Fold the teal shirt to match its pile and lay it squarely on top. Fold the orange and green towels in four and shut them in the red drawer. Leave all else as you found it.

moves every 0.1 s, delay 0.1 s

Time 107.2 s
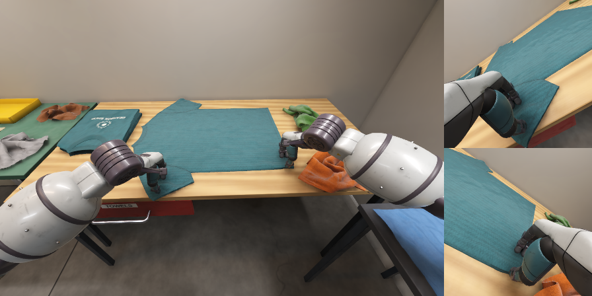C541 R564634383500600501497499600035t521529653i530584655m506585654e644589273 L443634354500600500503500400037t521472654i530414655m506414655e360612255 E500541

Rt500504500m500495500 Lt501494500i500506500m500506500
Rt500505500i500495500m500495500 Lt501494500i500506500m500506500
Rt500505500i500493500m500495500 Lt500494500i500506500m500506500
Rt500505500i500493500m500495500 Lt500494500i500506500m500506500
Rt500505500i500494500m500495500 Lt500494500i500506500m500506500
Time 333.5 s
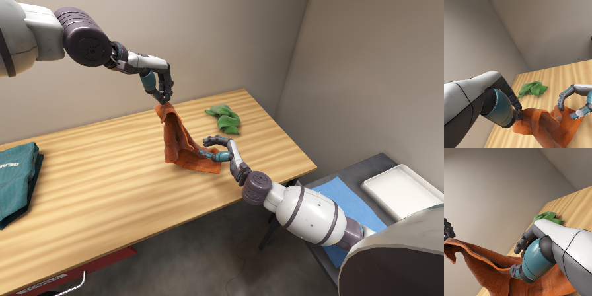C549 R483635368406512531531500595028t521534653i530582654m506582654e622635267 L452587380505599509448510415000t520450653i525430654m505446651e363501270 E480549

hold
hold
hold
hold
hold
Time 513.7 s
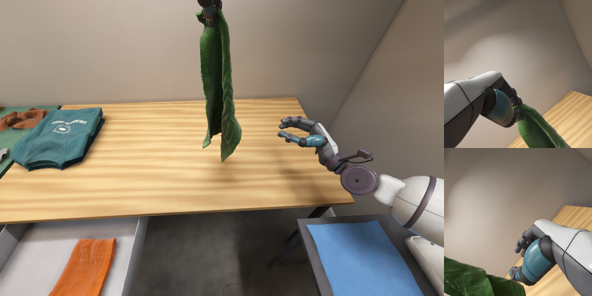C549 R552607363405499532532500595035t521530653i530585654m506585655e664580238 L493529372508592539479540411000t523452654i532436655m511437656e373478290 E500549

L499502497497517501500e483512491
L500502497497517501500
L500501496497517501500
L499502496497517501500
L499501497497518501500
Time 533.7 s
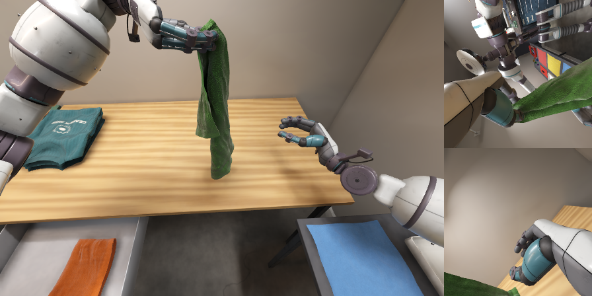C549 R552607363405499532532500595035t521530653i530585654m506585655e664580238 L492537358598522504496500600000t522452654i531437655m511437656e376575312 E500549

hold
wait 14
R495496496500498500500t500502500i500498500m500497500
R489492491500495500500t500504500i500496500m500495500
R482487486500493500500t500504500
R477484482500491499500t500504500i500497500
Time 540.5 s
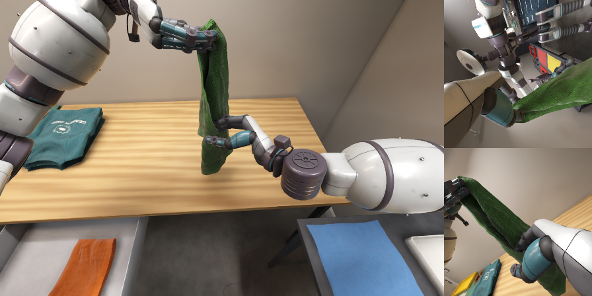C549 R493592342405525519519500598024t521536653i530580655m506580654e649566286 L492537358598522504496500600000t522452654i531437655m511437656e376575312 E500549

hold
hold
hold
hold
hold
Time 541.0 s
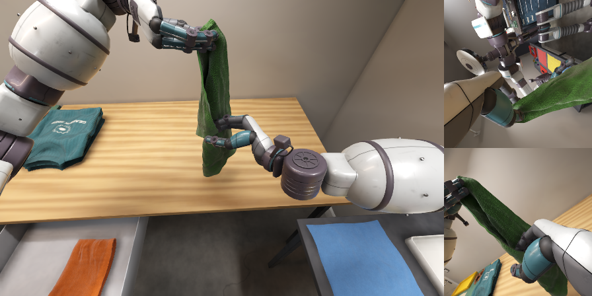C549 R493592342405525519519500598024t521536653i530580655m506580654e649566286 L492536358598522504496500600000t522452654i531437655m511437656e376575312 E500549

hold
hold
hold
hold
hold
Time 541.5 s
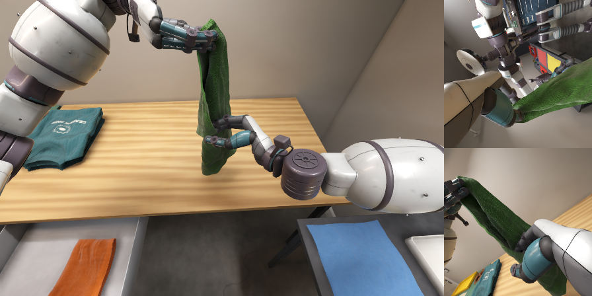C549 R493592342405525519519500598024t521536653i530580655m506580654e649566286 L492536358598522504496500600000t522452654i531437655m511437656e376575312 E500549

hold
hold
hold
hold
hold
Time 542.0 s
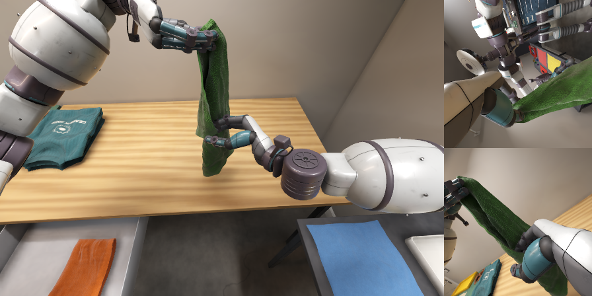C549 R493592342405525519519500598024t521536653i530580655m506580654e649566286 L492537358598522504496500600000t522452654i531437655m511437656e376575312 E500549

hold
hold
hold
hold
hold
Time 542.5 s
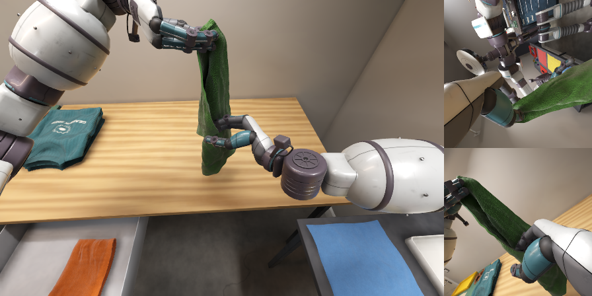C549 R493592342405525519519500598024t521536653i530580655m506580654e649566286 L492537358598522504496500600000t522452654i531437655m511437656e376575312 E500549

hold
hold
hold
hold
R499500500t500503500i500497500m500498500
R499500501t500505500i500495500m500496500
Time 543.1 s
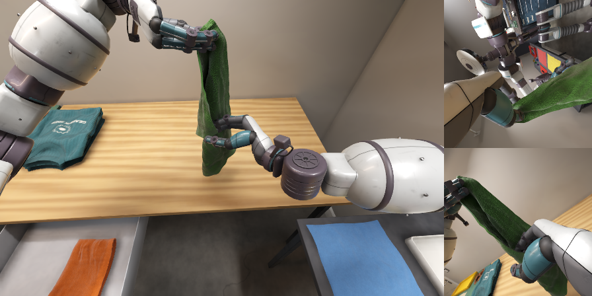C549 R493592342405525519519500598024t521536653i530580655m506580654e649566286 L492537358598522504496500600000t522452654i531437655m511437656e376575312 E500549

R499499501i500495500m500495500
R498499501t500504500i500494500m500495500
R498499501t500503500i500494500m500495500
Rt500503500i500494500m500495500
Rt500504500i500494500m500495500
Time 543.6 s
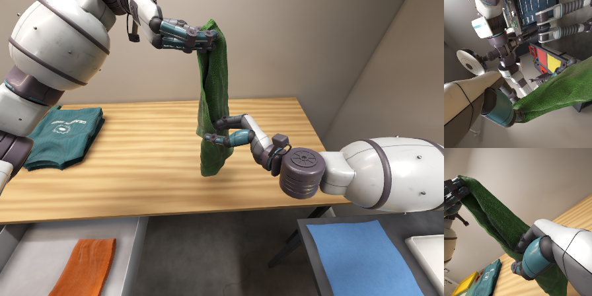C549 R492591343405525519519500598010t522542653i530572655m506573654e649566287 L492537358598522504496500600000t522452654i531437655m511437656e376575312 E500549

Rt500504500i500494500m500495500
Rt500504500i500494500m500495500
Rt500504500i500493499m500495500
R499500500t500505500m500495500
Rt500502500m500495500
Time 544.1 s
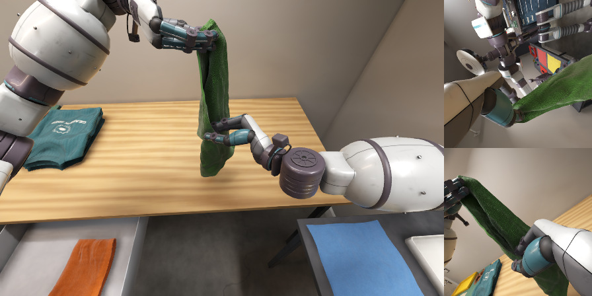C549 R492591343405525519519500598001t522544654i530566656m506566655e649566287 L492536358598522504496500600000t522452654i531437655m511437656e376575312 E500549

Rt500510497i499492497m500497498
Rt502525491i499481493m501493496
Rt504538484i498473488m501489494
Rt505541481i497470486m501489494
hold
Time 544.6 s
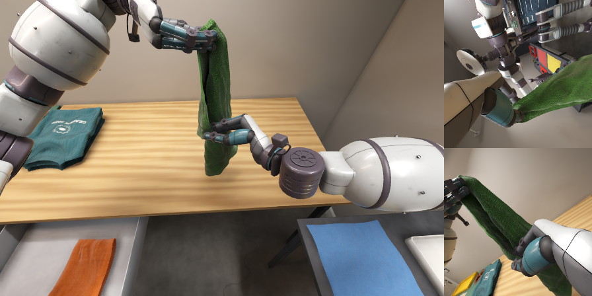C549 R492591343405525519519500598000t522546654i532564655m506560653e648566287 L492536358598522504496500600000t522452654i531437655m511437656e376575312 E500549

Rm501491495
Rt505541481
hold
hold
hold
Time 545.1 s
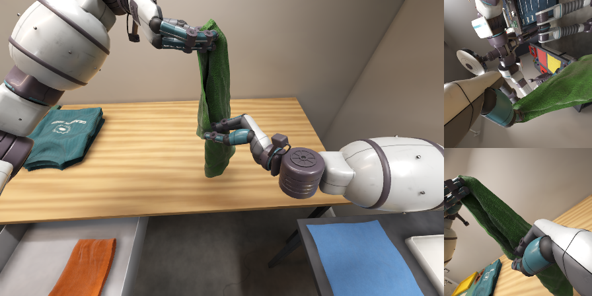C549 R492591343405525519519500598000t522546654i531564655m507560653e648566287 L492537358598522504496500600000t522452654i531437655m511437656e376575312 E500549

hold
hold
hold
hold
hold
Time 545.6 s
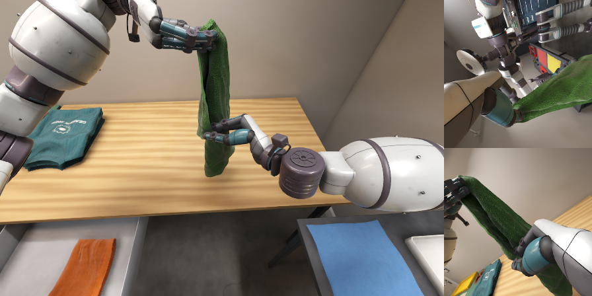C549 R492591343405525519519500598000t522546654i531564655m507560653e648566287 L492537358598522504496500600000t522452654i531437655m511437656e376575312 E500549

hold
hold
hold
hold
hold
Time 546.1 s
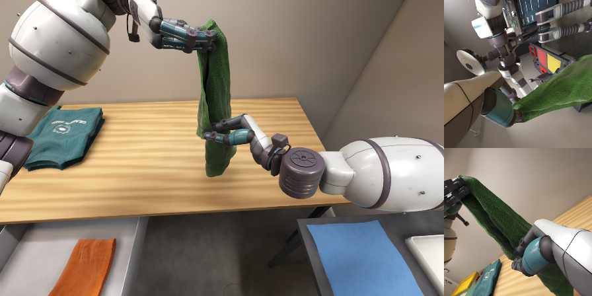C549 R492591343405525519519500598000t522546654i531564655m507560653e648566287 L492537358598522504496500600000t522452654i531437655m511437656e376575312 E500549

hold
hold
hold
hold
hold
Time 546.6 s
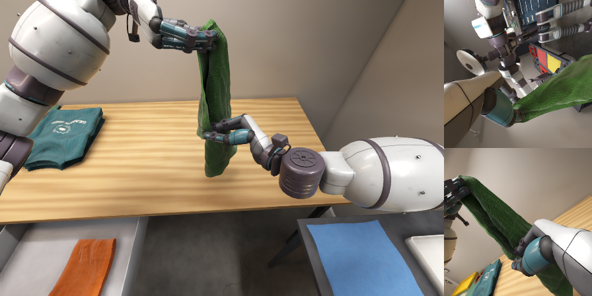C549 R492591343405525519519500598000t522546654i531564655m507560653e648566287 L492537358598522504496500600000t522452654i531437655m511437656e376575312 E500549

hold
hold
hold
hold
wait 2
R502499500500499500500e502491500 L500500499499497501500
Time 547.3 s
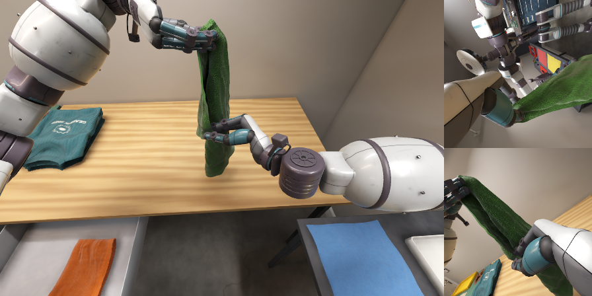C549 R492591343405525519519500598000t522546654i531564655m507560653e648566287 L492537358598522504496500600000t522452654i531437655m511437656e376575312 E500549

R503499499500496499500e504484498 L500500498499493503500
R504498498500493498500e507479496 L498499497498489505500
R505498498500491498500e509478494 L498499497497486506500
R506498499500490498500e509477493 L498500497496485506500
R506497500501490497500e507477493 L499499497496484506500
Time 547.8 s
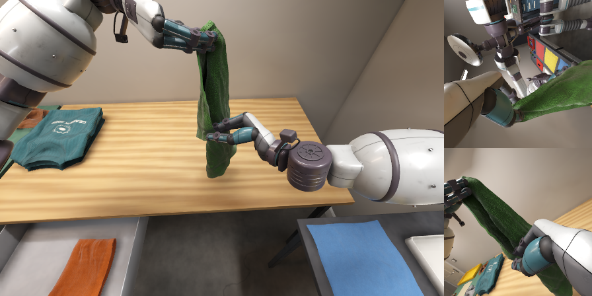C549 R493591342404527508509499600000t522546654i531564655m507560653e651559286 L492537358593530520479503598000t522451654i532437655m511437656e370572307 E500549

R507497500501490497500e507478493 L499500497496484506500
R507497500500490497500e505478495 L498500497496484506500
R506497500500490497500e504478497 L498501497496484506500
R506496501500490497500e502478498 L499499497497484506500
R507497501500490497500e501480498 L499500497496485506500
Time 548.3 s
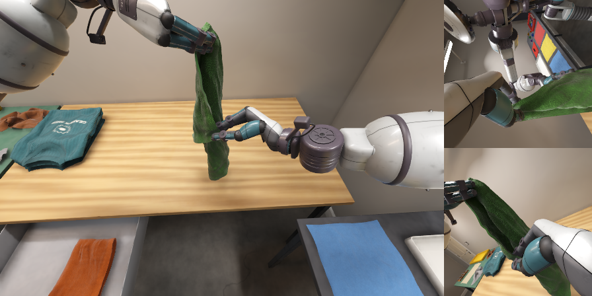C549 R497589341405531491490498599000t522546654i531564655m507560653e654547283 L491537357580542543451505587000t522451653i532437655m511437656e359565299 E500549

R507496501500490498500e503483497 L499500498496484506500
R507496502500490498500e501487498 L499500498496484506500
R506496501500490497500 L499499498496484506500
R506496501501490497500 L499499498497484506500
R506496501501490497500 L499501499497484506500
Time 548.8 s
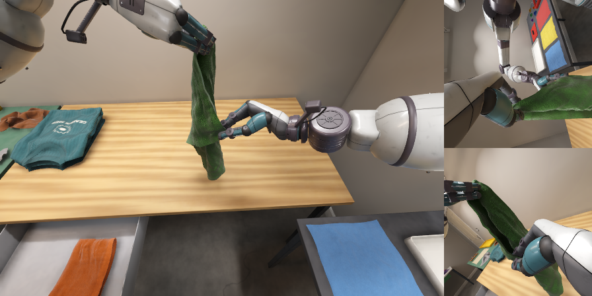C549 R500588341410536474472499596000t522546654i531564655m507560653e655540282 L489538357559554560427504568000t522451653i532437655m511436656e353554294 E500549

R507496502500491497500e501505498 L499500499496484506500
R507495502500492497500e501504498 L499500499495485505500
R507496501501495496500e501494498 L499500499494485502500
R507494502503498495500e501482498 L499500500493484499500
R507493501503499493500e500477498 L498500499492484498500
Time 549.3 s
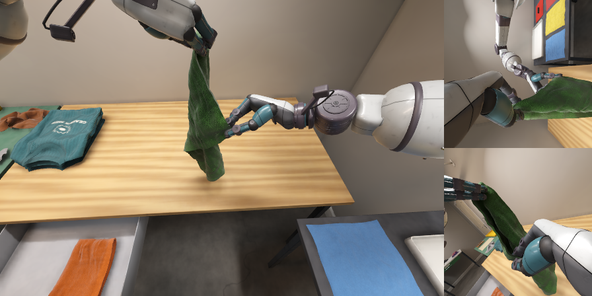C549 R504586341417541463460500591000t522546654i531564655m507560653e656540280 L488539357536564568411503545000t522451653i532436655m511436656e350544292 E500549

R507494501503500493500 L497501499492485498500
R508493503503500493500 L497500500493485498500e498488497
R509493504503500493500 L497501501492484497500
R509492504503500493500 L498501501492484497500
R508493504503500494500 L498501500492485498500
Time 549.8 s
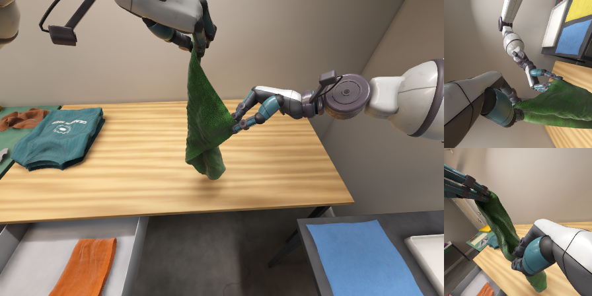C549 R509583343423553466459500591000t522546654i531564655m507560653e656528279 L486540358519573566402512516000t522451653i532436655m511436656e350538291 E500549

R508492504503500494500 L498500500493485498500
R509492504503500493500e499480495 L497501501493484498500
R508491504503500493500e498483496 L497501501492484497500
R508492505502500493500e498486497 L497501500492484497500
R508490505503500493500e498485496 L497501501493484498500
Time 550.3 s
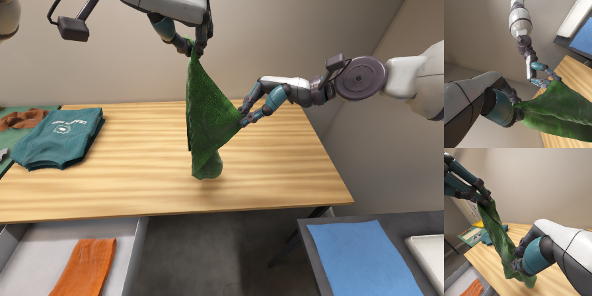C549 R514579345429563469460499591000t522546654i531564655m507560653e655517276 L484541358505581558402516486000t522451653i532436655m511437656e352535293 E500549

R509491505503500493500e498487496 L497501501493485498500
R508490505503500493500e499489496 L497500501492485498500
R508490505503500493500e500492496 L497501501492484497500
R508489504504501493500e500491494 L497501501494484496500
R507489503505504492500e500488493 L497501501496485496500e503493503
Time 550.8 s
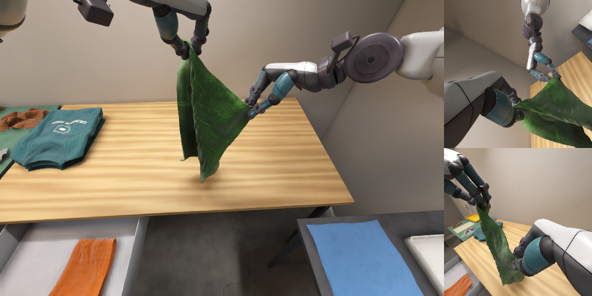C549 R519574348438573473460500592000t522546654i531564655m507560653e655511274 L481542357494589545411516456000t522451653i532436655m511437656e355531297 E500549

R506489502505506490500e498485494 L497502500497485494500
R505487501507508489500e497484494 L496501500498484493500
R505487501507508488500e499491496 L495503500498484493500
R506486502507509489500e500496497 L496502500499484493500
R507486504507509489500e499497500 L497502500499484492500
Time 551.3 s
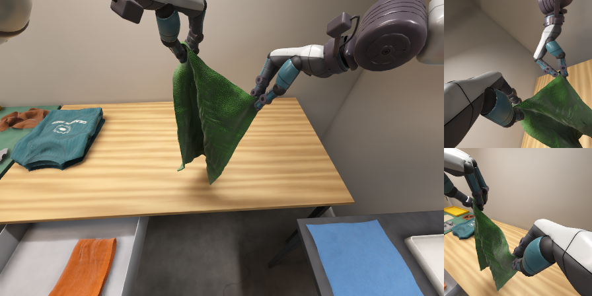C549 R523568350450586489471496596000t522546654i531564655m507560653e655505271 L479543358493592538430523432000t522451653i532436655m511437656e356530298 E500549

R506485504507509489500e497498504 L497503500499484492500
R505484503508508489500 L496503500499484493500
R504485502507508489500e493490506 L496503500499484493500
R504483503507509488500e491490510 L496502499499485493500
R504483503507509488500 L496503499499485493500
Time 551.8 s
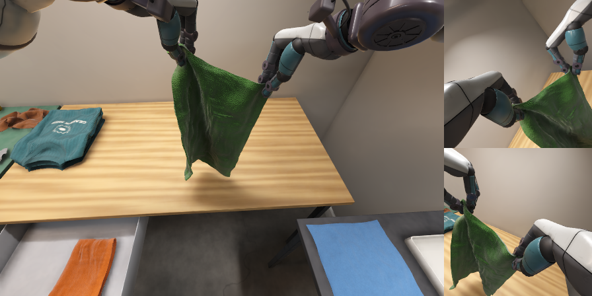C549 R527560352468594508486487598000t522546654i531564655m507560653e653502272 L477545357495594535457529415000t523451653i532436655m511437656e357530299 E500549

R504483503507508489500 L496503500499484493500
R504482503507508489500 L496503499498484493500
R505482503507509488500 L496503499498484493500
R504482503507509489500e482479511 L497503499499485493500
R502486503506507491500e486488512 L497502500499487494500
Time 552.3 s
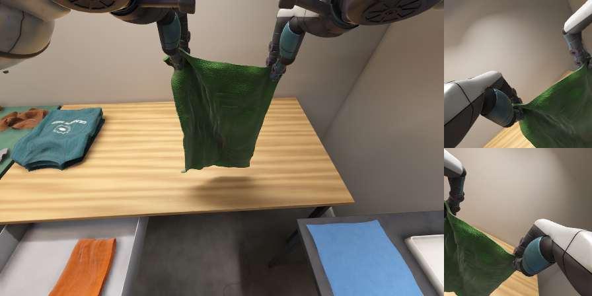C549 R530551355490596525498475597000t521546654i531564655m507560653e646493276 L476546356499595531487530406000t523451653i532436655m511437656e360531302 E500549

R502491502504505493500e490493510 L498501500499491496500
R502495501e494496505 L499500500500495499500
R501499500500501498500e497498503 L500500500500498500500
hold
hold
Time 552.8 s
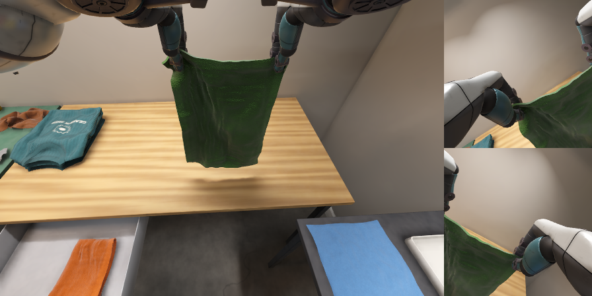C549 R531547356500596530502470596000t521546654i531564655m507560653e642489280 L475547356500595530499530405000t523451653i532436655m511437656e362531304 E500549

hold
hold
hold
hold
hold
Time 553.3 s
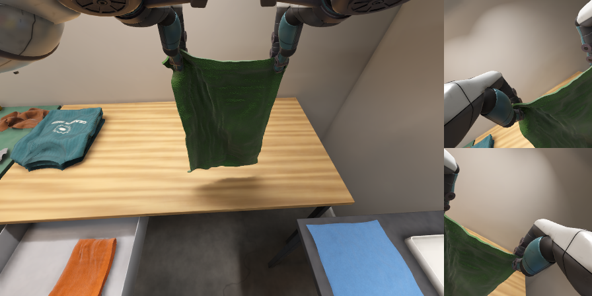C549 R531547356500596529501471596000t521546654i531564655m507560653e642489280 L475547356500595530499530405000t523451653i532436655m511437656e362531305 E500549

hold
hold
hold
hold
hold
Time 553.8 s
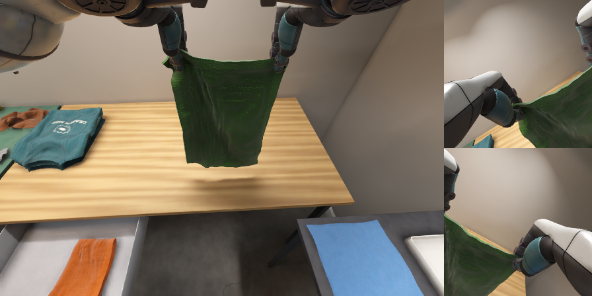C549 R531547356500596529501471596000t521546654i531564655m507560653e642489280 L475547356500595530499530405000t523451653i532436655m511437656e362531305 E500549

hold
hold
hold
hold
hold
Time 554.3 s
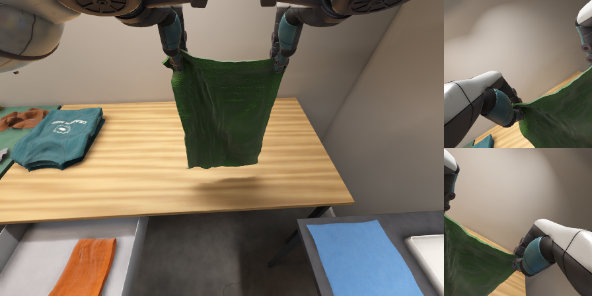C549 R531547356500596529501471596000t521546654i531564655m507560653e642489280 L475547356500595530499530405000t523451653i532436655m511437656e362531305 E500549

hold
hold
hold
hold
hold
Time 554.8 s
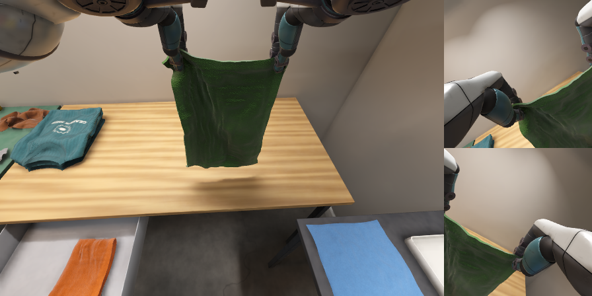C549 R531547356500596529501471596000t521546654i531564655m507560653e642489280 L475547356500595530499530405000t523451653i532436655m511437656e362531305 E500549

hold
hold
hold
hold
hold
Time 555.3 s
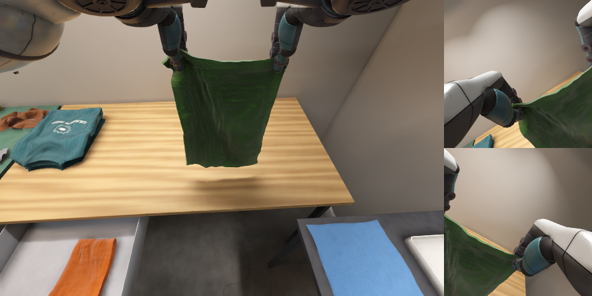C549 R531547356500596529501471596000t521546654i531564655m507560653e642489280 L475547356500595530499530405000t523451653i532436655m511437656e362531305 E500549

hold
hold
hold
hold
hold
R500507500 L500507499499500500500
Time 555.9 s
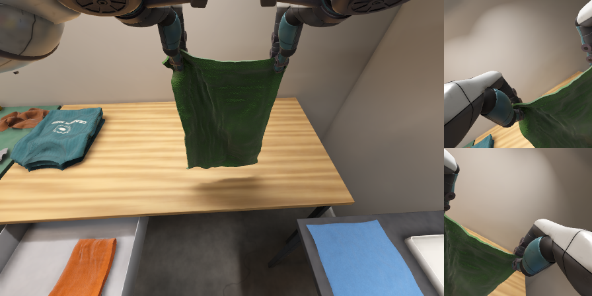C549 R531547356500596529501471596000t521546654i531564655m507560653e642489280 L475547356500595530499530405000t523451653i532436655m511437656e362531305 E500549

R500515500499500500500 L500515499
R500523500498499500500 L500523500498499500500e498510500
R500526501497499500500 L500527500497499500500e497509499
R501527501 L500527500497500500500
R500524502498500499500 L499525501497500500500
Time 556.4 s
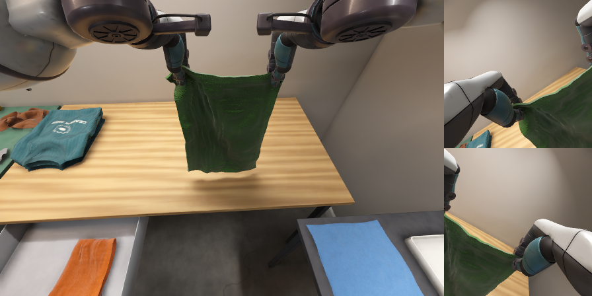C549 R531557356500596526501474596000t521546654i531564655m507560653e642493283 L475557356500596526499526404000t523451653i532436655m511437656e361535304 E500549

R500522506497500499500e497505509 L499521506497500500500
R499519513497500500500e495505510 L499518513497500499500
R500517522497500500500e495506511 L500517522497500499500
R501517528497500500500e495507512 L500518528
R501515529498500500500e494506512 L501516529498500500500
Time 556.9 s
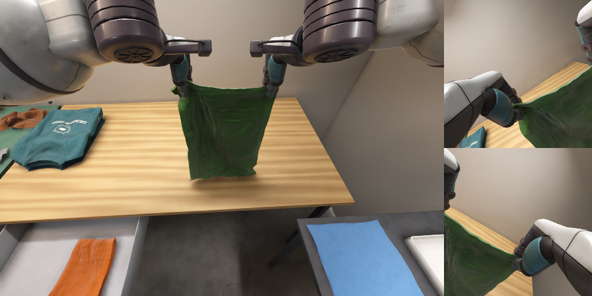C549 R532568362501598521500479598000t521546654i531564655m507560653e640496288 L475568362500598521499521402000t523451653i532436655m511437656e361540304 E500549

R500516527498500500500e493506513 L501515527498500500500
R500517524498500501500e493506512 L500516524498500500500
R500518522498500501500 L499518522498500500500
R500516522498500500500 L500517522498500499500
R500518523498500500500 L500518523498499499500
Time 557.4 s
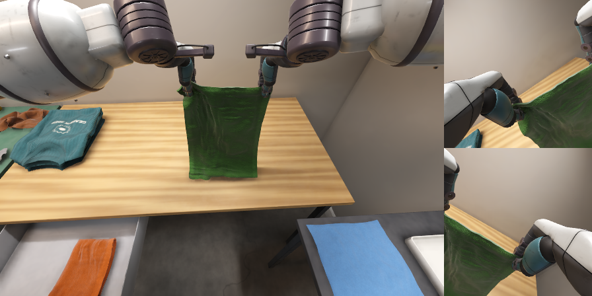C549 R531577376500599517500483599000t521546654i531564655m507560653e636500295 L475577376500599517499517401000t523451653i532436655m511437656e364545307 E500549

R500518523498500500500 L500518523498499500500e506505505
R500518523498500500500 L500518523498500500500
R501517522498500500500e491504511 L501517522498500500500
R501519522 L500519521498500500500
R500518522499500500500 L500518522498500500500
